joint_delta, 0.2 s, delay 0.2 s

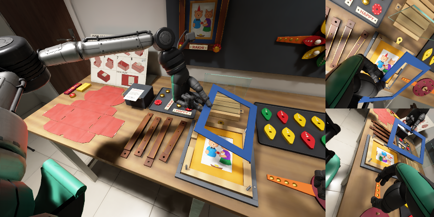R joints 100 84 -96 124 114 -59 -48, 386 -212 120, 0 0 -100, 17 99 0, 35, tips 15 22 124, 24 72 125, 7 72 125, -10 40 66, -21 39 60. L joints 111 60 -101 106 118 -69 117, 475 105 195, -16 -90 -41, -19 -38 90, 0, tips 15 -40 124, 21 -52 126, 4 -51 124, -10 -43 56, -22 -42 51. Torso joints 224. Base. Head 30 35. Camera 141 44 481, 62 41 -67, 49 -87 -7

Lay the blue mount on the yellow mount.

R500500500501500500500500t500499500i500500500m500499500r500500501l500500500 L445485448501493539510500t506471486i498518491m500513492r500500499l500500500 B500500500 E500500
